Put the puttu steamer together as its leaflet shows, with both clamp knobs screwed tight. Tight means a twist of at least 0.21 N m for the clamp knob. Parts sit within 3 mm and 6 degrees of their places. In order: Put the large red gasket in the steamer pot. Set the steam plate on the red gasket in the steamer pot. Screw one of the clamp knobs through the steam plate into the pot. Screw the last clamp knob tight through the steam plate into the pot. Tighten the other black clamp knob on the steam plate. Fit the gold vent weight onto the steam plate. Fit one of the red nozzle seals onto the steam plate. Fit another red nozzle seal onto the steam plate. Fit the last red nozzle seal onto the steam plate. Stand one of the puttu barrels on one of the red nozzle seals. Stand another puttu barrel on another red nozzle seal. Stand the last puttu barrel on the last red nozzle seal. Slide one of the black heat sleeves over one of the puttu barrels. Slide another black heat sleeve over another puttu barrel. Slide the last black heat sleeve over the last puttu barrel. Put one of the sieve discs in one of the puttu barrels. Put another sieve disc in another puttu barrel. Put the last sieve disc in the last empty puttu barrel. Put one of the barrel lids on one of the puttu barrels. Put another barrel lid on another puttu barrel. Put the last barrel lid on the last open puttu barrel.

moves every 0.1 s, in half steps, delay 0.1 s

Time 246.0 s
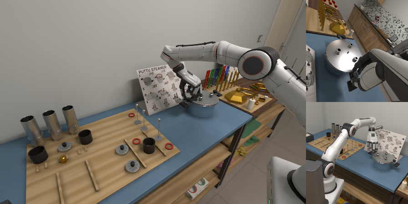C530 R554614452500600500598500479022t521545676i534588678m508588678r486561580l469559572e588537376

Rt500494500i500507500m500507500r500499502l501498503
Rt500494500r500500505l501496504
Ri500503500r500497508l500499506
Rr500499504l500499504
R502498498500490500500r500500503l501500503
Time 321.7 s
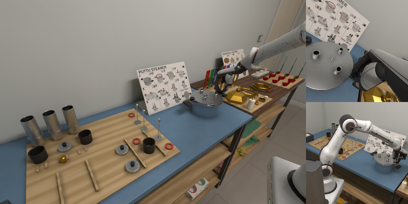C530 R616614481499600499454501589014t514549675i534581677m510587678r486558583l470558575e637505361

R500496500502520498500t517534487r499502498l500501498
hold
R502496500t521535486r500502499
hold
Rt517527491i498491497m499484493
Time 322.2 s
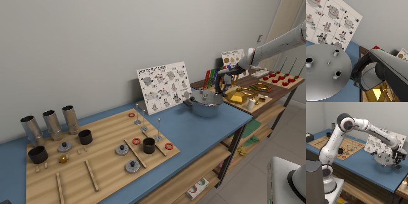C530 R616614481500600500469500595013t511549675i534580677m509587678r486560580l469559572e636504359

Rt506509498i499497499m500494498r499500500
Rt500499500i500501500m500501500r500499500
Rt500498500
Rt501498500i500502500m500501500
Rt501498500i499502500m500502500
Rt502495500i500507500m500505499r500500502l500499502
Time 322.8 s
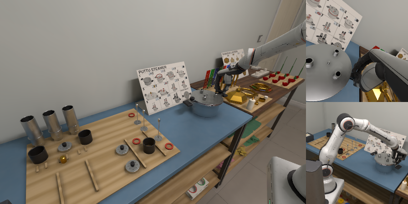C530 R616614481500600500469500595018t510546675i534582677m509589679r486560580l469559572e635504358

Rt507491501i500512500m500507499r500499502
Rt508493501i500514500m500505499r500498509l501497507
Rt507496501i499507501m500502500r500498506l501498505
Rt504500501r500499505l502497505
Rr500500503l501498504
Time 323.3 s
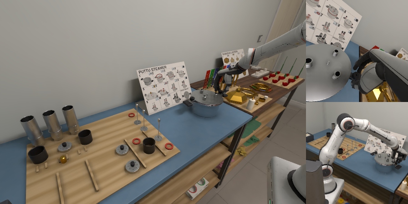C530 R616614482500600500469500595038t519537676i534597677m509596678r486557587l469556578e636504358

Ri500499500
Rt501500500r500500503
Rr500500503l500501502
R500498498500498500500r500500503
R504498496500484500500r500500503l500501502
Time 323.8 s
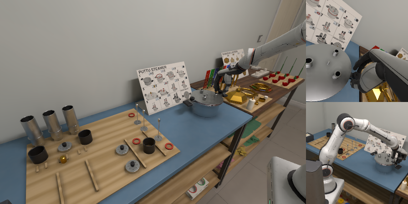C530 R616614481500600500469500595037t521538677i533595678m509596678r486557591l470554582e635504358

R508498496500468500500
R506498498500456500500
R502496500500448502500
R500498500500444502500
R500498500498444502500
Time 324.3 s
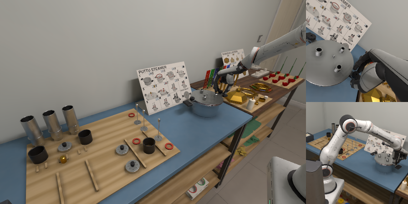C530 R617614481501600500441501581037t521538677i533595678m509596678r486557594l470555584e638506363

R502498500498454502500t500505500i500496500m500496500
R502498500500476502500t500506500m500495500
Ri500495500m500495500
Rt500505500i500495500m500495500
Rt500505500i500495500m500495500
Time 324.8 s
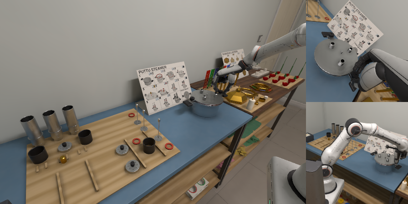C530 R617614482501600500418500558027t521543677i533591678m509591678r486557594l470555584e641511370

Ri500495500m500495500
Rt500500499i500495500m499500500
Rt500505499i500498500m499497499
Rt502519494i499493497m499491496r500500497l501500498
Rt503528490i498489495m500486494r500500496l501501496
